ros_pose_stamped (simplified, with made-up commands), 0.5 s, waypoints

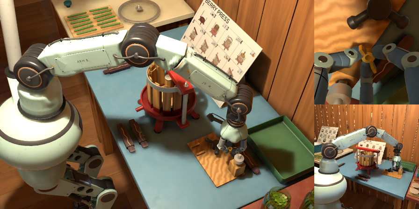R 501 -397 62, 0 -1 -100, 100 3 0, 13, tips 0 -13 146, 14 9 146, -12 7 146. Base. Camera -53 -998 1136, 28 62 -73, 91 -42 -1
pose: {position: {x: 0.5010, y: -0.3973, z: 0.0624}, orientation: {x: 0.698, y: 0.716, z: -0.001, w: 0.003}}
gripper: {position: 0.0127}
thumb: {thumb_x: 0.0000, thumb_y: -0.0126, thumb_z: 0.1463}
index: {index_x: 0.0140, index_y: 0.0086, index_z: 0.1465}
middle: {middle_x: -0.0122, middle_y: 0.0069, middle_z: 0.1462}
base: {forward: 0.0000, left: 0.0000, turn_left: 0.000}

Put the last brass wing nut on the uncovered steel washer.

pose: {position: {x: 0.4828, y: -0.3634, z: 0.1284}, orientation: {x: 0.698, y: 0.716, z: -0.001, w: 0.002}}
gripper: {position: 0.0005}
thumb: {thumb_x: 0.0000, thumb_y: -0.0050, thumb_z: 0.1425}
index: {index_x: 0.0044, index_y: 0.0026, index_z: 0.1414}
middle: {middle_x: -0.0024, middle_y: 0.0015, middle_z: 0.1408}
